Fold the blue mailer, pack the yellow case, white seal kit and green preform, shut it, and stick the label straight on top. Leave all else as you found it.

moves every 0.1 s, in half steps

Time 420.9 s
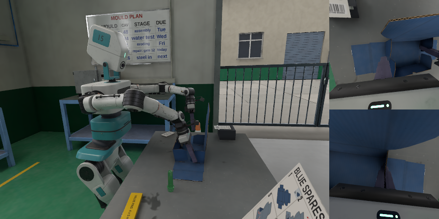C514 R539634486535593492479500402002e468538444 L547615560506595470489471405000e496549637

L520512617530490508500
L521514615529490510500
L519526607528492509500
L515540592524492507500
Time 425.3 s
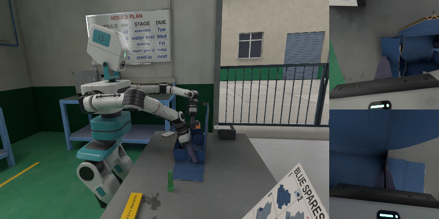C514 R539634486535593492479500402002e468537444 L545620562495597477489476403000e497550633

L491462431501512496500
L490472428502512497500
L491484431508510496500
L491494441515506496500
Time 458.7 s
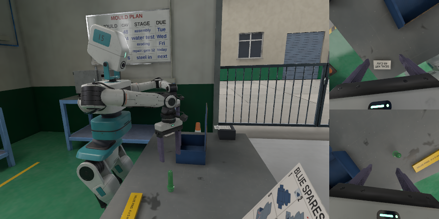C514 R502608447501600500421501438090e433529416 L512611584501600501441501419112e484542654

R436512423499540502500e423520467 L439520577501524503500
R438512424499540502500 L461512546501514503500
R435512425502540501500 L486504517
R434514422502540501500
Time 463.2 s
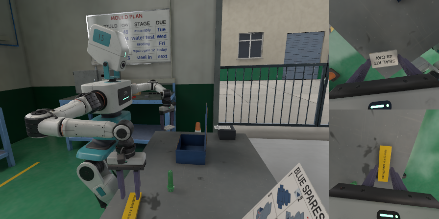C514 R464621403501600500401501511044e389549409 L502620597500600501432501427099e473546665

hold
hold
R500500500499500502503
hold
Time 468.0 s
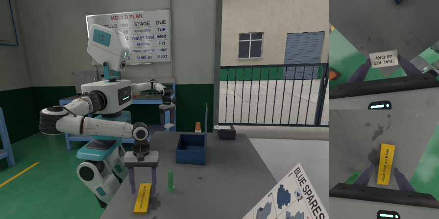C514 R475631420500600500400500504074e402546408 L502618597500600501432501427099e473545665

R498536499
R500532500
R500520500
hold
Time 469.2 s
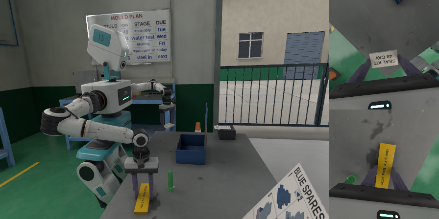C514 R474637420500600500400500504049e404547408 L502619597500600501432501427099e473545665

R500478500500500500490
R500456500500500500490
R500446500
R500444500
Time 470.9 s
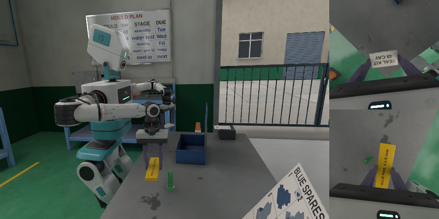C514 R486613438500600500400500507049e417540409 L502619597500600501432501427099e474545665

R541470571
R542470570500504500500
R544470571e566470528
R544470571501502498500
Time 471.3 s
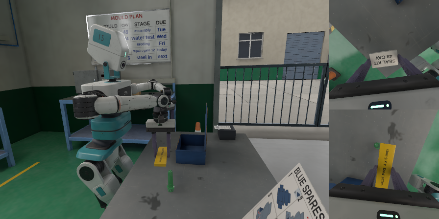C514 R495606454500600500400500509049e432535414 L502619597500600501432501427099e474545665

R543470572501502498500
R543474572501504498500
R543480572500504500500
R545488573
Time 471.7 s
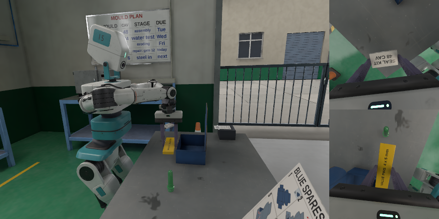C514 R505601470500600500401500512049e446530423 L502618597500600501432501427099e474545665

R545494576501502498500
R545496576501504498500
R546498575e556492560
R546502575501502498500e555490566
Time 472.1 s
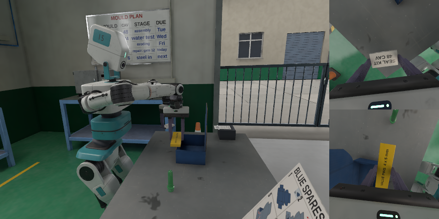C514 R515600486500600500401500514049e460528436 L502618597500600501432501427099e474545665

R545502576501504498500
R543502575
R545502573501502498500
R544512571501502498500
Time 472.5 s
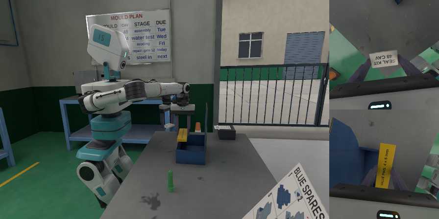C514 R524601503500600500401500516049e470529451 L502619597500600501432501427099e474545665

R542526567501504498500
R530550552
R519570532
R510582514
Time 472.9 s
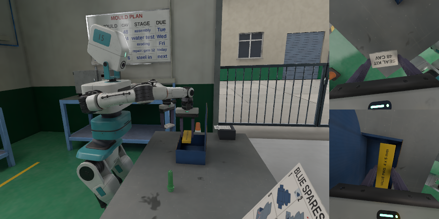C514 R531611514500600500402500518049e476535463 L502619597500600501432501427099e473545665

R505584503
R502574501
R500560500
R500546500
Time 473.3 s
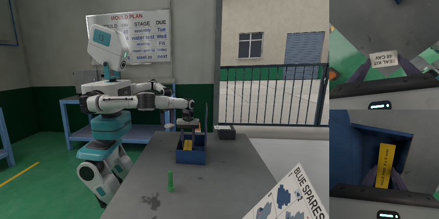C514 R532627515500600501402500518049e478544465 L502619597500600501432501427099e473545665

R498538499
R500532500
R500528500498500499510
R501516498
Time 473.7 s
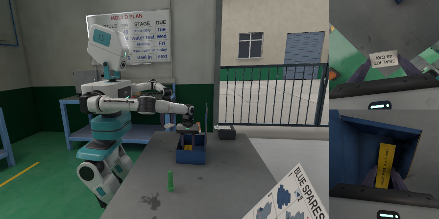C514 R532635515500600500402500518049e478548466 L502619597500600501432501427099e473545665

hold
hold
hold
hold
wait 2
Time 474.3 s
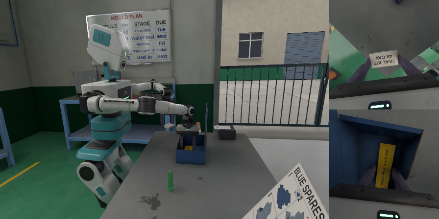C514 R532635515501600500402501518059e478548465 L502619597500600501432501427099e473545665

R500456500 L515490460500492500500
R500410500 L530480419500482500500
R501392498 L537476402500480500500
R496396495501500503506e493442496 L537478402498480499500
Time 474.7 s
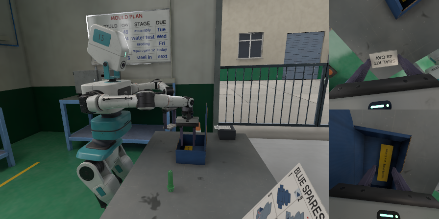C514 R532620515501600500402501518059e477540464 L508615583499600502440501420099e485544653

R490402479 L536478404498480499500
R484416456499502502500 L536476404498480499500
R476446428500504500500 L537476402498480499500e543484411
R469472409500504500500 L537478402498480499500e537482406
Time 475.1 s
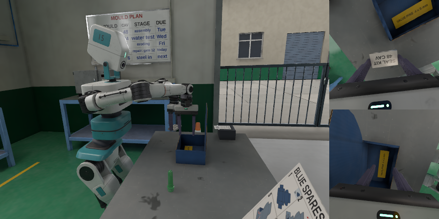C514 R529602506501600500402501519065e472530455 L516610562499600501453501412099e497541633

R466488400499504502500 L536478404499480497500e528482408
R466494400499504502500 L536478404499480497500
R466496400499504502500 L536478404497480498500
R466496400501504503500 L538480405497480498500
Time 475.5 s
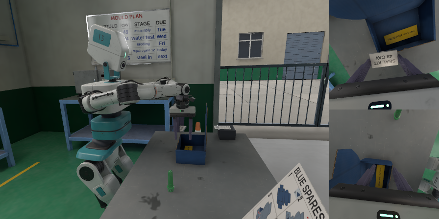C514 R521600484501600500403501522065e461529438 L523606540499600501468501405099e502538612

R466496400501504503500 L537494406498480499500
R466496400500504500500e440500443 L533514411499482497500
R466496400500504500500 L524552439499488497500
R466494400499504502500 L514582468497494498500
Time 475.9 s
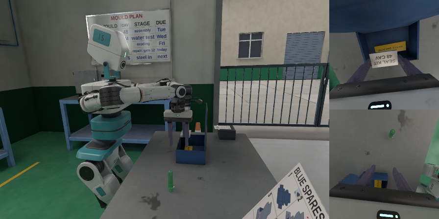C514 R514599462501600501403501525065e448530424 L530609522499600501480501402099e502540591

R466496400499504502500 L508590491
R466496400499504502500 L503578499
R466496400497504501500 L499558502501500498500
R468496408497504501500 L501542503
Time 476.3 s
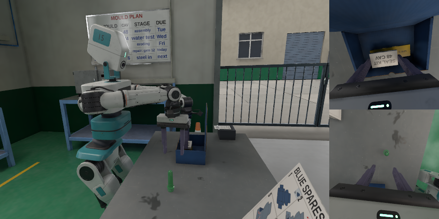C514 R506599440500600500404500528065e435533416 L531626521500600500481500402099e502549590

R480496443500504500500 L502534501
R493498481 L500530500500500500510
L500518500
R500500500
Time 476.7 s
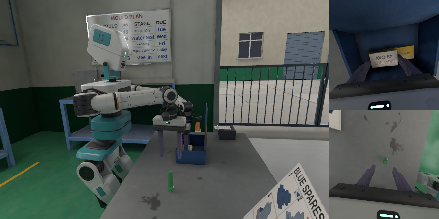C514 R504598433500600501404500530065e431534414 L531632521500600500481500402099e502552589

hold
hold
hold
hold
hold
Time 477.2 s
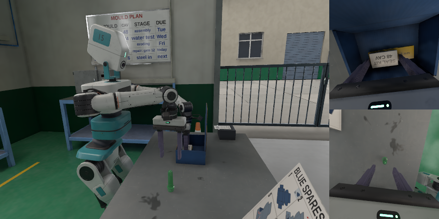C514 R504598432500600500404500530065e431534414 L531632521500600500481500402109e502552589

R498530499500500500481e500500500 L500454500
R498556496 L500408500
R496560495 L499390502498498499500
R496552495 L492394504499494502460
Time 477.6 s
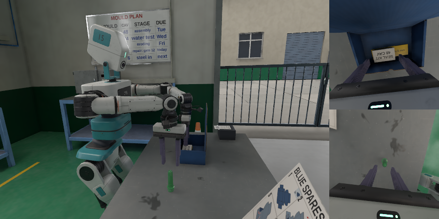C514 R503607432500600500404500530046e430536413 L530616521501600500482500402109e502544591

R499544497 L480400515497484501460
R499536497 L464406524496474499460
R499532497 L451418537492462497500
R498528499500500500469 L439428544492452497460
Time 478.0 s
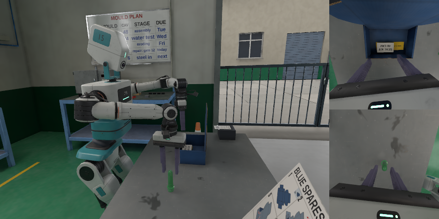C514 R503616431500600500404500530046e430539413 L523595526503600496500496400086e502534602

R498518499 L434434547489448498466
L435436546489448498500
L444440547489446498500e480458566
L461444544491446499500
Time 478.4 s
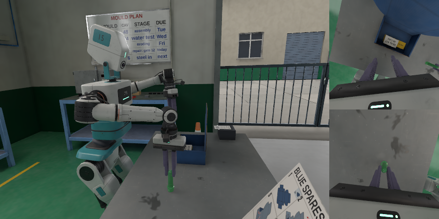C514 R503618431500600500404500530020e430540413 L510581536509599490538487409052e499525618

L504460537490446501500
R500494500500500500495 L550476526488446499500
R501466498 L585490517489452498500
R500434500 L603500509492458497500
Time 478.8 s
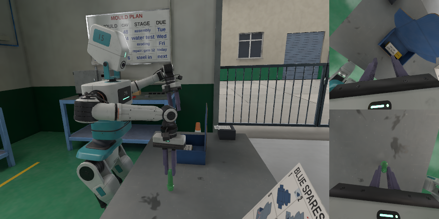C514 R503615431500600500404500530020e430539413 L518575543515598486570479432052e496523625

R500420500 L610506509492460497500
R500426500 L611506507493460496500
R500454500 L611504507493460496500
L611504507492460494500
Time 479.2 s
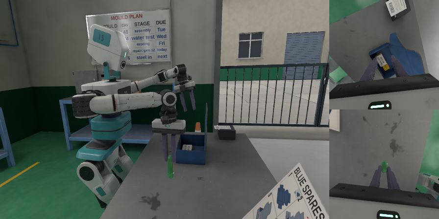C514 R503601431500600500405500530020e429535413 L542576544521597487587475457052e498525621

L611504507492460494500e506500466
R502500501 L604504507492462494500
L564502505494476494500
L523502501
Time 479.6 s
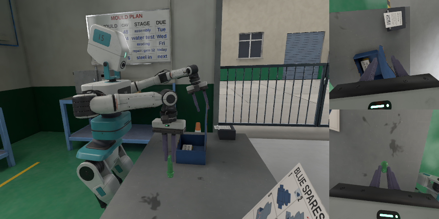C514 R503601431500600500405500530020e430535413 L562577546526596488594472482052e500526614

hold
hold
L500502500500500500500
hold
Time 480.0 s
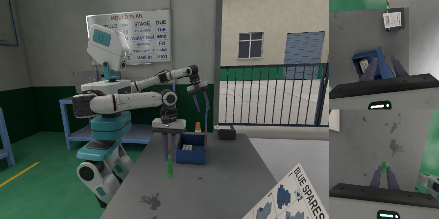C514 R503601431500600500404500530020e430535413 L562577546527595488594471482052e500526614

R510498524502498497500
R533494566511496491500e520492509
R547490595516494487500e532492514
R551488604519494486500e535494516
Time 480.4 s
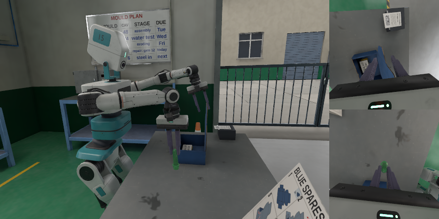C514 R510599446507599509404504527020e434534415 L562577546527595488594471482052e500526614

R551490604519492486500e537500517
R551488604520492485500e532498517
R551488604520494485500
R552488602519494486500
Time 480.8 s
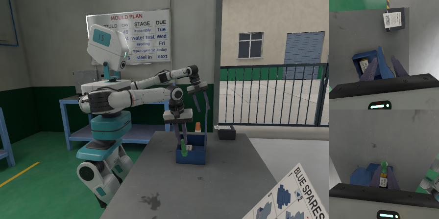C514 R521597468516596523403511522020e442533419 L562577546527595488594471482052e500526614

R552488602519494486500
R552486602520494485500
R549486603520494485500
R549486603520492485500
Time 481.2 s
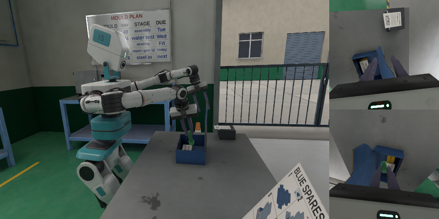C514 R532594491524590537404518520020e451535425 L562577546527595488594471482052e500526614

R550490601517492485500e540508534
R550496601517494485500e540510537
R544520588516496487500e535526531
R531558565514496490500e526540522
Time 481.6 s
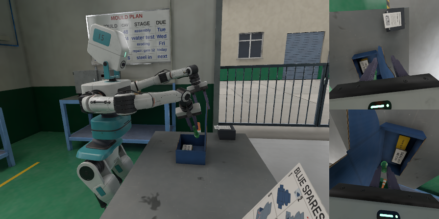C514 R542596512530582549405524518020e460538434 L562576546527595487594471482052e500525614

R519582537507498493500
R507586514
R502572501501500498500
R499554497
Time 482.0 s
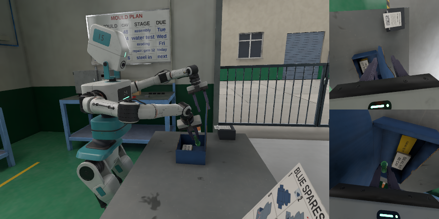C514 R544613515531580551405526517020e463547436 L562577546527595487594471482052e500526614

R501542496
R501534498
R498530492496502499500
R498524477489504502500
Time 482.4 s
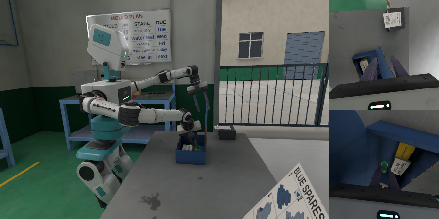C514 R544620513532581549405527518020e463551436 L562577546527595487594471482052e500526614

R498524467485504504500
R501526467482504505500 L500500500
R503528471482504502500
R503530473482504502500
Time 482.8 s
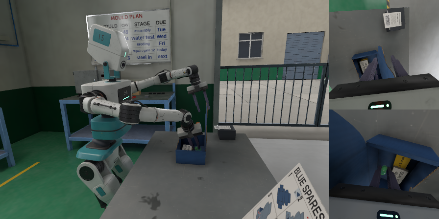C514 R544625507531587538405527517020e464549437 L562577546527595487594471482052e500526614

R503530478483504503500
R505530482485504504500
R506528484486504503500
R505528489486504503500
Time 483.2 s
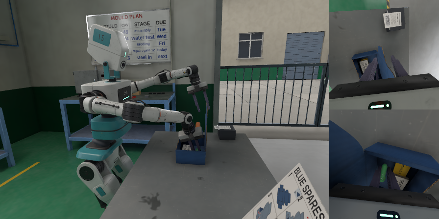C514 R545632503530591527405526517020e466549441 L562577546527595488594471482052e500526614

R503520492492502502510
R502508497496502499509
hold
hold
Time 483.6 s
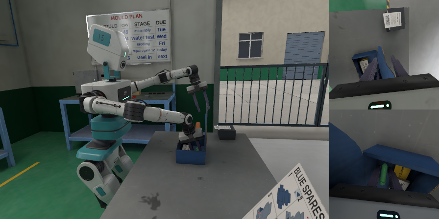C514 R545634502530592524405527518029e468549442 L562577546527595487594471482052e500526614

hold
hold
hold
hold
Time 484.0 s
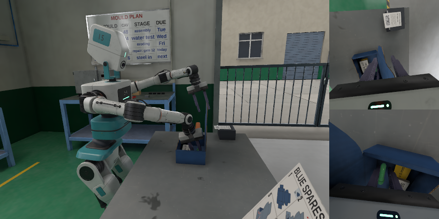C514 R545634502530592524405527518029e468549442 L562577546527595487594471482052e500526614

hold
R500458500
R500418500
R498400499e494444494
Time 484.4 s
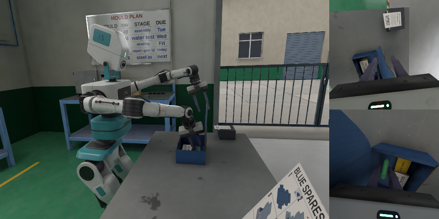C514 R545622502531592524405527518029e467545441 L562577546527595487594471482052e500526614

R496404499501500503523
R492404497499500502500
R486404493497500501500
R474408485494500501500
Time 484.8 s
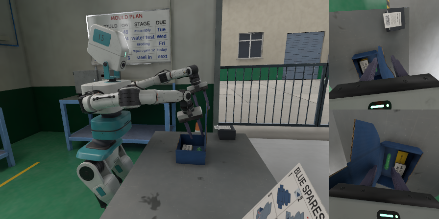C514 R543601501530593523405527518052e464534439 L562577546527595487594471482052e500526614

R465412481493502503500
R458418476493502503500
R457420471492502502500
R469426457489504502500
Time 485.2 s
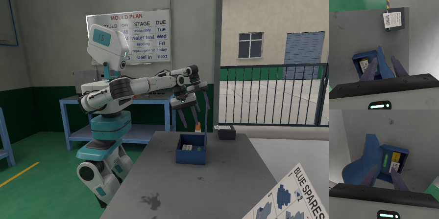C514 R534583495530594517405527518052e458524435 L562577546527595487594471482052e500526614

R491434446486504503500
R529460440486504503500e503474517
R560486437486504503500
R577502436486504503500
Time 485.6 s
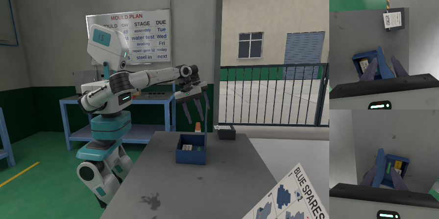C514 R542575481528596506405527518052e457519438 L562577546527595488594471482052e500526614

R574512441489504502500 L500504500501500503500
R543532464495502511500 L500526500503500514500
R511554488500502522500 L502548501505502525500
R494562501504500522500 L496558502505502525500
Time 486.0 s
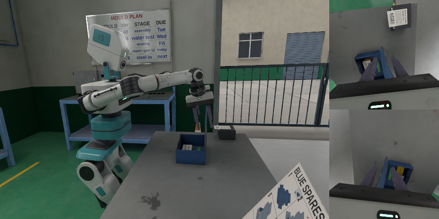C514 R549584475517598504403516519052e466523446 L562584546515598490597483481052e501528608

R488554504503500517500 L486552503504500519500
R489530502501500510500 L487530501502500511500
hold
hold
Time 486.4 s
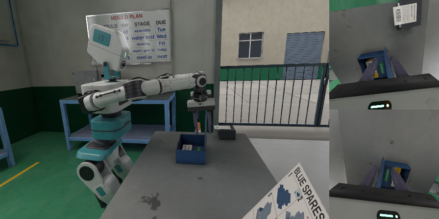C514 R547589476511599505402510519052e469527449 L560589546508599491598490481052e502532605

R500500500500500500460 L500500500500500500460
R500500500500500500460 L502500501500500500460
R500500500500500500460 L500500500500500500460
L500500500
R500500500500500500463
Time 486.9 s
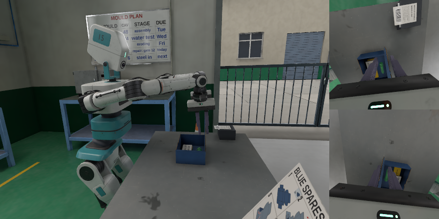C514 R547589476511599505402510519016e469527449 L561589546508599491598490481036e502532605

L500500500500500500465
L500500500
hold
hold
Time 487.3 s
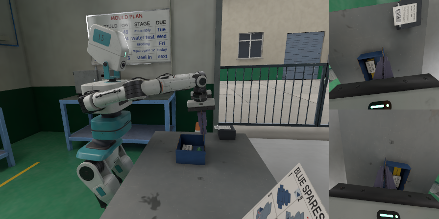C514 R547589476511599505402510519002e469527449 L561589546508599491598490481002e502532605

hold
hold
hold
R496500499500520500500 L494502501500482500500
R492500502500538500500 L490502501500464500500
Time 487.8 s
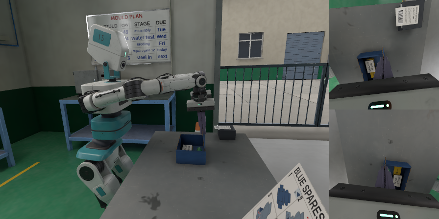C514 R547589476511599505405509528002e468527448 L560589546509599491599490490002e502532605

R488500504500542500500 L487502501500456500500
R487500505498542499500 L486502500503456499500
R487502505497544501500 L486502500503458499500
R488502507497544501500 L487502498503458499500
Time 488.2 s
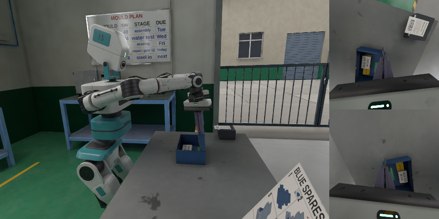C514 R544589477513599502418510557002e466525446 L557589546511599493597490522002e502531608

R490502508499544502500 L485502497502456501500
R489502509499544502500e497484508 L486504495502456501500
R489502509499544502500 L486504495502456501500
R489502509499542502500 L487504494502456501500
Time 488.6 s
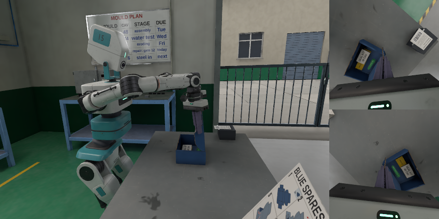C514 R542590479513599499441508581002e465523446 L554590546513599495585492553002e501530609

R491502510499542502500 L487504494502458501500
R492502512501544503500 L487504494501458503500
R492504512501544503500 L487504491501458503500
R492504512501542503500 L487506491502458504500
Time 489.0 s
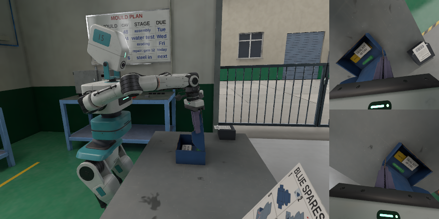C514 R540590481513599498470506595002e465522447 L552590544513599497564494577002e501530608

R494504513502542504500 L490506491499458504500
R494504513503542502500 L490506491498458506500
R495504514503542502500 L490506491498458506500
R497506512505542503500 L491506489498458506500
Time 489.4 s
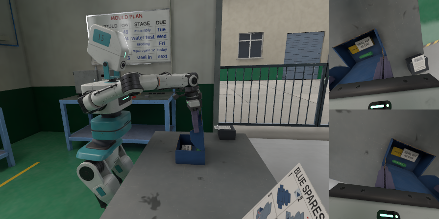C514 R539590484512599497502502600002e466521448 L551590542512599498536498593002e501529606

R497506512507542504500 L491506489496458507500
R495506511506540502500 L490508491495460504500
R484514509501524488500e482484480 L482516495494476491500
R472522505496508473500e461476457 L472522503494492477500
